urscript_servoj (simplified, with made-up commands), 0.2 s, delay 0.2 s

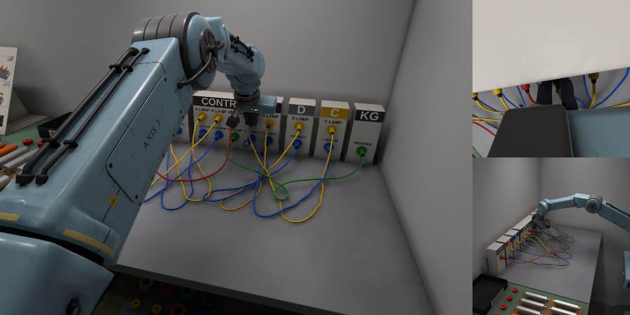R joints -2 61 -10 49 -2 52 -21, 837 -15 929, 45 0 -89, 0 -100 0, 11. Torso joints 494. Base. Camera 38 -176 1238, 86 21 -47, 25 -97 1
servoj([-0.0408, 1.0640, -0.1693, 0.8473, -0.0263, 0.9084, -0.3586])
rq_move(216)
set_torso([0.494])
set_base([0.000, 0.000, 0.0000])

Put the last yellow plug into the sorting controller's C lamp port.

servoj([-0.0384, 1.0753, -0.1704, 0.8217, -0.0335, 0.9337, -0.3639])
rq_move(255)
set_base([0.000, 0.000, -0.0001])
